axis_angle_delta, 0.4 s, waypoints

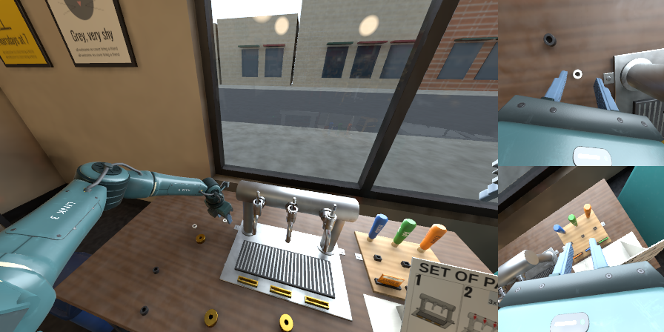R 498 -404 380, 49 -18 -85, -34 -94 1, 31. L 589 266 37, 26 -9 -96, -36 -93 -1, 51. Base. Head 15 30. Camera 116 24 607, 83 23 -51, 26 -96 0

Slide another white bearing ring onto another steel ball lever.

right position: 0.0 0.0 0.0
left position: 1.0 0.3 -0.5; gripper: 3.4
base: 0.0 0.0 0.0
